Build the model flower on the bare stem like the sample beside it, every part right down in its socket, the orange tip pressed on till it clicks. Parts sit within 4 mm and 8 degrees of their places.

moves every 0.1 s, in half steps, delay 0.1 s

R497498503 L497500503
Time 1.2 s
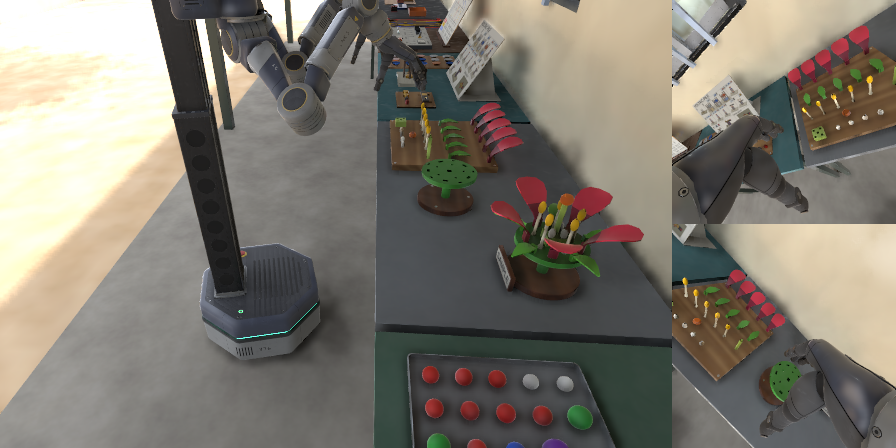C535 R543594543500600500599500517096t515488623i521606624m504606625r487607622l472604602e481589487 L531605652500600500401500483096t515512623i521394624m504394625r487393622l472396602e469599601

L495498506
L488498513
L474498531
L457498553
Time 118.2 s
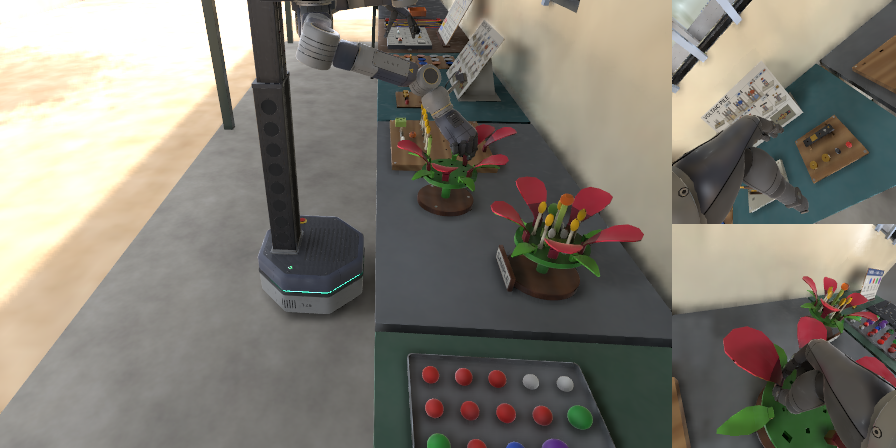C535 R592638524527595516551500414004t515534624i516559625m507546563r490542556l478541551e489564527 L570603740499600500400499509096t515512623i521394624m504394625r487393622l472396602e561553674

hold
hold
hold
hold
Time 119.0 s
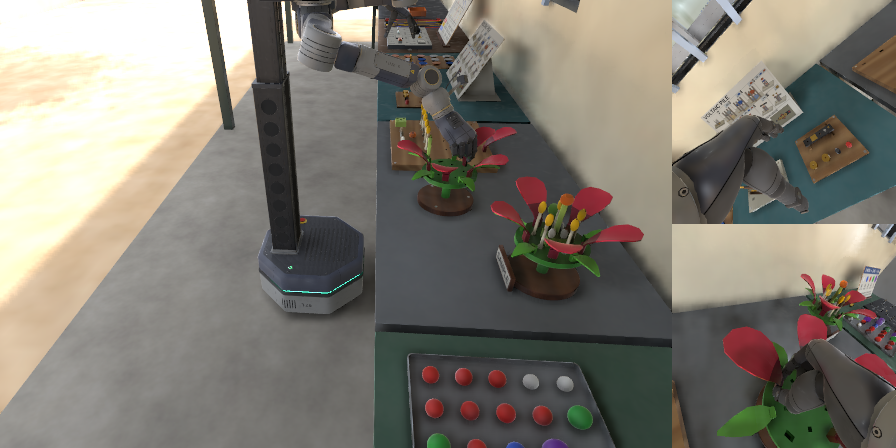C535 R592639524527595515549500413004t515534624i516559625m507546563r490542556l478541551e491565527 L570603740499600500400499509096t515512623i521394624m504394625r487393622l472396602e561553674

R497504503501500499500
R497510503
R497512500
R499510501
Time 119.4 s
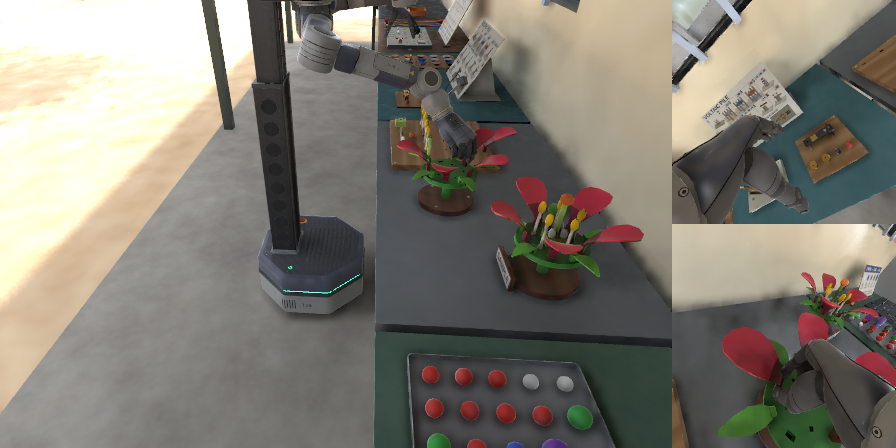C535 R592640524527595516549501413004t515534624i516559625m507546563r490542556l478541551e490567527 L570603740499600500400499509096t515512623i521394624m504394625r487393622l472396602e561553674

hold
hold
hold
hold
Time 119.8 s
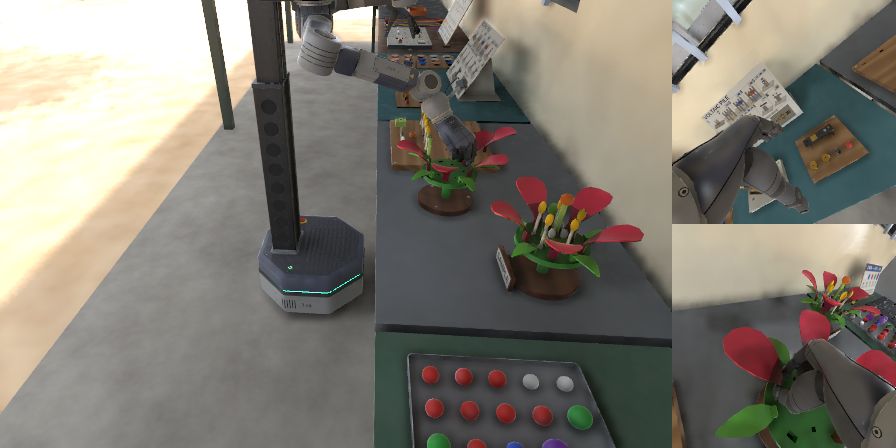C535 R592642524527595516549501413004t515534624i516559625m507546563r490542556l478541551e490567527 L570603740499600500400499509096t515512623i521394624m504394625r487393622l472396602e561553674

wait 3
Rt501505499i501495499
R497496503t500501500i500499500
Rt500498500i500501500
R499496501t500497500i500502500
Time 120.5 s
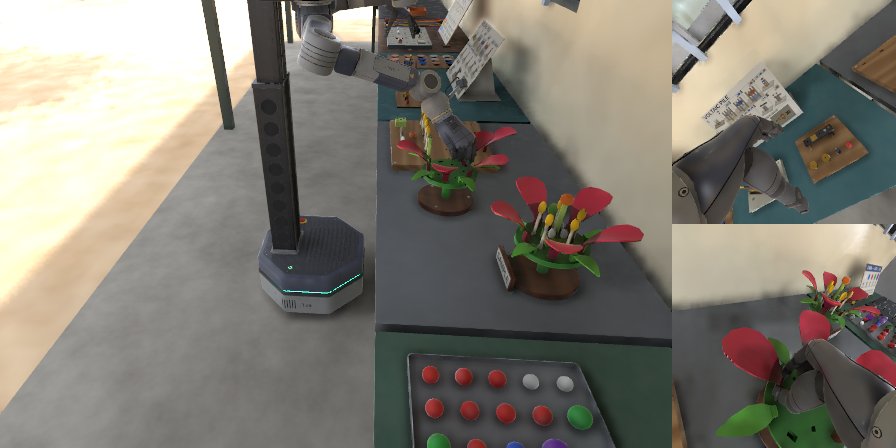C535 R592641524527595516549501413005t515533624i516560625m507546563r490542556l478541551e490567527 L570603740499600500400499509096t515512623i521394624m504394625r487393622l472396602e561553674

R499490501t500496500i500504500
R499476501t500495500i499506500m500500502r500499502l500499501
R500450506m500498506r500497503l500498505e500466500 Le499498499
R503428514500502500500i499503500m500499504r500499506e507452501
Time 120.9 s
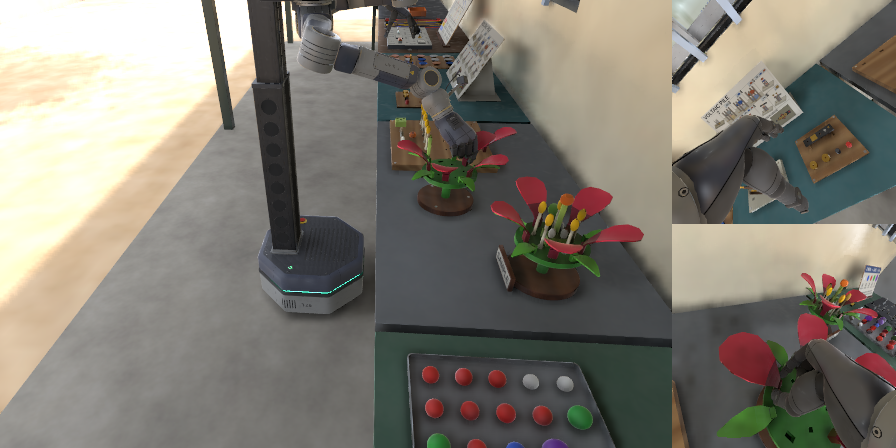C535 R592636524527595516549501413013t515527624i515566625m507545565r490541558l478540552e490564527 L570603740499600500400499509096t515512623i521394624m504394625r487393622l472396602e561553674

R515416536500508503500i500502500m499499506r500499504e526448505
R531420561500516503500t500499500m499501504r500500503l501500502e560452512
R549444589499524504500m499501504r500500502l501500502e596468521
R560470605497528506500m500500502r500500502e624486534
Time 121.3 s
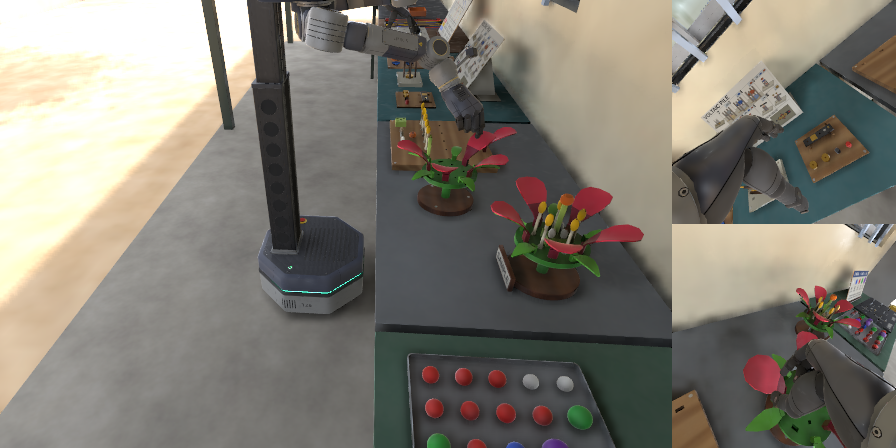C535 R598621536527595513539501408015t515526624i515568625m506545571r490540563l479539557e501554529 L570603740500600500400500509096t515512623i521394624m504394625r487393622l472396602e561553674

R565500612497530506500m500500502r500500502l500500502e643506551
R564526614497530506500m500500502r500500502l500500502e641522566
R562554612497530506500m500500502r500500502e642542585
R562572612497532506500e633556604 Le501510501
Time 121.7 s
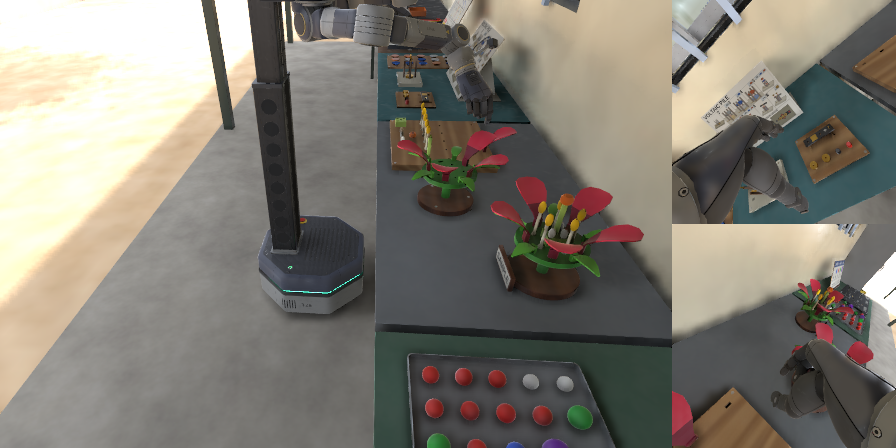C535 R611624557525597506519501402016t515526624i515568625m506544573r490540565l478539559e524555538 L570603740499600500400499509096t515512623i521394624m504394625r487393622l472396602e561553673

R561584611499530507500e619566622 Le501514501
R558590608499528507500e598572635
R547588587499522504500e570566628
R532586563500516503500e542562607
